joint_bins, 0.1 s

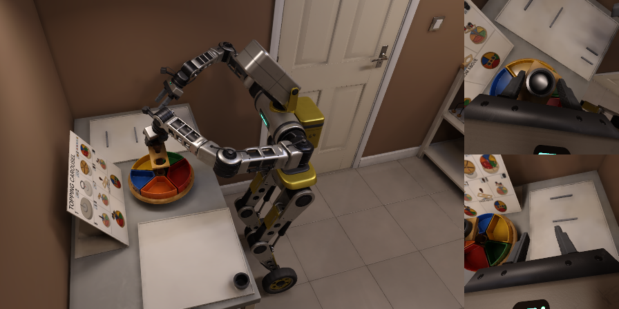R joints 123 71 -109 118 -106 61 45, 511 -285 237, 71 9 -70, 13 -99 0, 51. L joints 100 12 -84 66 -77 70 -14, 557 -56 219, 19 -48 -86, -93 -37 0, 64. Torso joints 416. Base. Camera 579 1116 1188, -21 -71 -68, -97 26 3

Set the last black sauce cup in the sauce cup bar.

128 128 128 128 128 128 128 119 130 127 129 126 129 130 128 163 128 128 128 128
